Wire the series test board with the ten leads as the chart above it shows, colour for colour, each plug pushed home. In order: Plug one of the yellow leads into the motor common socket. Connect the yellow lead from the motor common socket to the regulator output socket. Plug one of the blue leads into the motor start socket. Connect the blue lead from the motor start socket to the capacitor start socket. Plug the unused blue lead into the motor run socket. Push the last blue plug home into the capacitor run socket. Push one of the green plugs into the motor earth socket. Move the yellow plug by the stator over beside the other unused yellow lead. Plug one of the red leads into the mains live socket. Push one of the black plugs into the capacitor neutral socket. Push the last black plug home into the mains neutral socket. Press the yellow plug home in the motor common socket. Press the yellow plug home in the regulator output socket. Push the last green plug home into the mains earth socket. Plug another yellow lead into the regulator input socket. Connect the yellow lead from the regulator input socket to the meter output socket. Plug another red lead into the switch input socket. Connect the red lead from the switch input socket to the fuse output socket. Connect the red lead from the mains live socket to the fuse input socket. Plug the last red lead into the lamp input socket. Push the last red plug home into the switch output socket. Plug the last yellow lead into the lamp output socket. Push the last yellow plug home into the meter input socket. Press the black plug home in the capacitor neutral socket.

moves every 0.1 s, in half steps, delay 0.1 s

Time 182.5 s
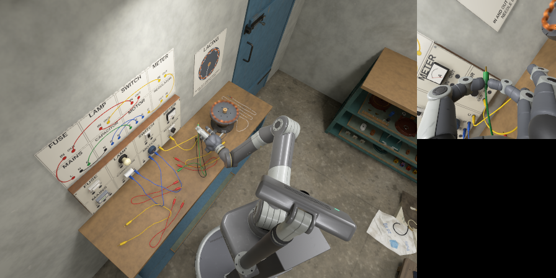C558 R512840478434504575540586531005t500484659i530594676m500512662r470594677e609753423

R510500505t500513492m500479487r500501499
R513500506t500515491m500477485
R511500506t500514491m500478486r500501499
R509500505t500511494i500498501m500483490r500498501
R508500503500498500500t500509494m500485491r500499501
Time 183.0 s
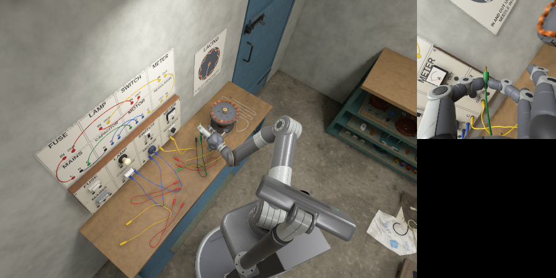C558 R515840480434504575540586531005t500484659i530594676m500512662r470594676e610752423

R510500505i500499501
R511500506i500501500r500501499
R510500505
R510500505
R510500505
